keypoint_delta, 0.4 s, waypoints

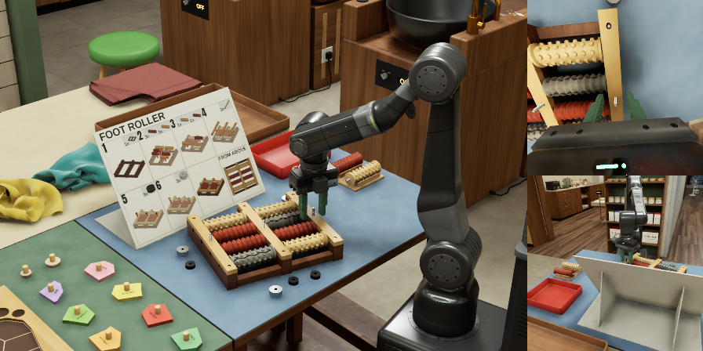R 115 1103 1807, 0 100 0, 91 0 42, 40. Base. Camera 1168, 0 48 88, 100 1 0

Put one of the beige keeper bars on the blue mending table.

R501503499524501512475501489 B500500500
